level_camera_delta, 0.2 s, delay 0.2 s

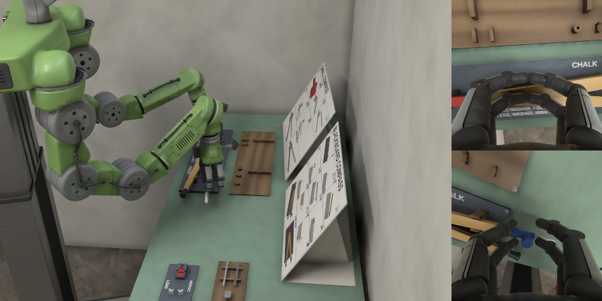R -79 971 1458, 0 100 0, 28 0 -96, 28, tips 18 -22 147, 18 22 146, -18 22 147, -18 -23 146. L -71 991 1752, 30 95 -7, -21 0 -98, 0, tips 18 8 130, 18 -5 130, -18 -6 129, -18 7 129. Base. Camera 1035, -2 51 86, 100 4 0

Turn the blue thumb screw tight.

R500500500500501500489t500506500i500495500m500494500r500505500 L500501500500500500500t500499499i500502498m500501500r500499500 B500500500
